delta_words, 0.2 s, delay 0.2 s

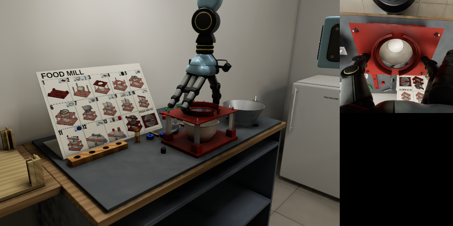R 115 234 884, -1 100 0, -73 -1 -69, 141, tips 0 -84 176, 30 125 157, 0 80 178, -30 123 158. Base. Camera 393, 0 29 96, 100 0 0

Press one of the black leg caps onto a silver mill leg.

R left 2 up 18 near 1 tipaway 0 close 27t500512500i500500500m500483500r500501499 B500500500
